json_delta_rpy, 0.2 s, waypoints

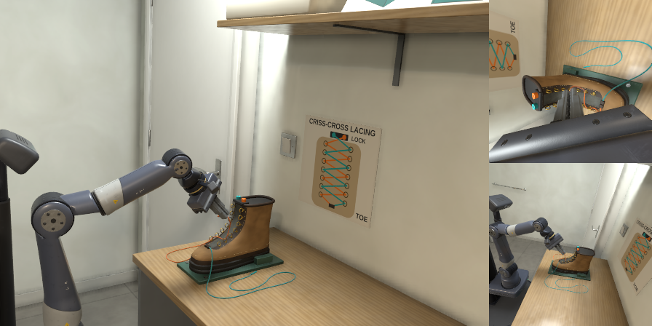R 505 -61 200, 69 -4 -72, -67 -42 -61, 3. Base. Camera -205 -1167 642, 56 80 -21, 83 -56 6

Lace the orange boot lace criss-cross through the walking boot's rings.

{"arm": {"position": {"x": 4.9, "y": 14.7, "z": -16.2}, "rotation": {"roll": 2.8, "pitch": 2.2, "yaw": -13.6}, "grip": 0.00}, "base": {"forward": 0.0, "left": -0.2, "turn_left": 0.0}}
